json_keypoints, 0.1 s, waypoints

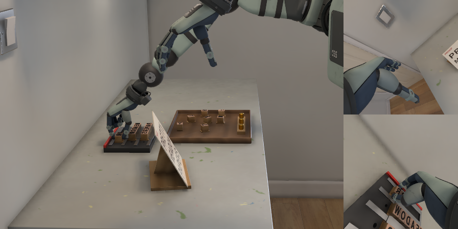R 671 -276 33, 2 2 -100, 98 -21 1, 7, tips 13 27 104, 13 54 105, 6 38 53, -8 36 47. L 521 213 329, 0 0 -100, -100 0 0, 81, tips 13 10 103, 18 -89 104, 3 -89 105, -11 -90 102. Base. Camera 642 1304 540, -8 -96 -28, -100 9 -4
{"right": {"points": [668.8, -277.7, 153.2, 657.5, -273.0, 33.1, 683.7, -278.6, 33.4], "thumb": [13.3, 26.7, 104.1], "index": [13.3, 54.0, 105.3], "middle": [5.8, 38.1, 52.8], "ring": [-8.2, 36.0, 46.8]}, "left": {"points": [520.7, 213.4, 448.6, 470.2, 213.3, 328.7, 570.8, 213.4, 328.5], "thumb": [12.6, 10.3, 103.3], "index": [17.7, -89.0, 104.3], "middle": [3.4, -89.5, 105.3], "ring": [-10.6, -90.1, 102.1]}, "base": [0.0, 0.0, 0.000]}

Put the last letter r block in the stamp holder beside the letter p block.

{"right": {"points": [668.7, -277.7, 151.2, 658.3, -273.2, 31.1, 682.8, -278.4, 31.4], "thumb": [13.3, 26.6, 104.1], "middle": [5.7, 37.1, 54.0], "ring": [-8.2, 35.1, 47.6]}, "left": {"points": [520.5, 212.9, 448.6, 470.1, 212.9, 328.7, 570.7, 212.9, 328.6]}, "base": [0.7, 0.4, 0.000]}
